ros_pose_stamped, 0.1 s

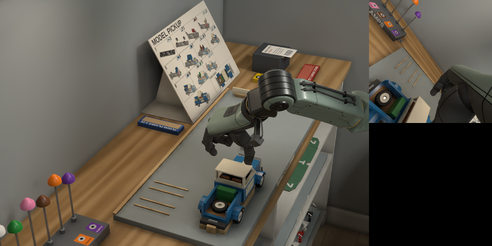R 424 350 168, 4 -32 -95, 99 15 0, 47, tips 19 11 148, 20 101 150, 8 53 89, -13 48 80. Camera -189 1365 937, 51 -70 -50, -81 -59 -2
pose: {position: {x: 0.4243, y: 0.3500, z: 0.1681}, orientation: {x: 0.643, y: 0.748, z: -0.107, w: 0.122}}
gripper: {position: 0.0467}
thumb: {thumb_x: 0.0195, thumb_y: 0.0112, thumb_z: 0.1484}
index: {index_x: 0.0196, index_y: 0.1013, index_z: 0.1499}
middle: {middle_x: 0.0078, middle_y: 0.0527, middle_z: 0.0892}
ring: {ring_x: -0.0134, ring_y: 0.0484, ring_z: 0.0795}

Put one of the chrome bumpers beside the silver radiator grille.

pose: {position: {x: 0.4384, y: 0.2910, z: 0.1706}, orientation: {x: 0.659, y: 0.737, z: -0.102, w: 0.108}}
gripper: {position: 0.0613}
thumb: {thumb_x: 0.0195, thumb_y: -0.0002, thumb_z: 0.1484}
index: {index_x: 0.0196, index_y: 0.1123, index_z: 0.1499}
middle: {middle_x: 0.0078, middle_y: 0.0527, middle_z: 0.0893}
ring: {ring_x: -0.0134, ring_y: 0.0485, ring_z: 0.0790}
